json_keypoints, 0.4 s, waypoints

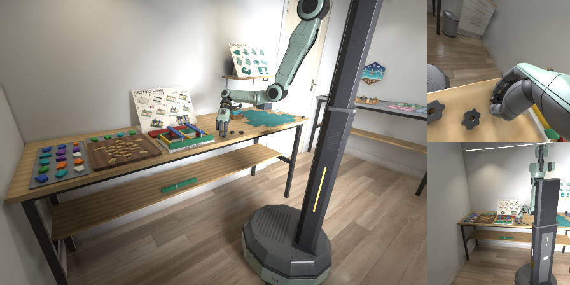R 481 40 20, -1 3 -100, -20 98 3, 28, tips 20 29 149, 31 76 150, 8 77 150, -14 48 80. Base. Camera -40 1166 488, 43 -81 -39, -88 -47 1
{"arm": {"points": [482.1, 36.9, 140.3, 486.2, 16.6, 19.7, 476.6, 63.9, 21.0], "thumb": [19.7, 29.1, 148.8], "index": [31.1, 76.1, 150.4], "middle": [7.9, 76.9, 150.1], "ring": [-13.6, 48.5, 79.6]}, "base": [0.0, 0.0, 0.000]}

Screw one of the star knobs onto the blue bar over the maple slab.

{"arm": {"points": [486.0, 46.1, 153.1, 488.2, 35.1, 32.7, 482.4, 63.8, 33.6], "thumb": [22.7, 60.6, 138.7], "index": [29.0, 61.9, 145.1], "middle": [7.1, 62.8, 143.4], "ring": [-13.6, 48.5, 73.9]}}
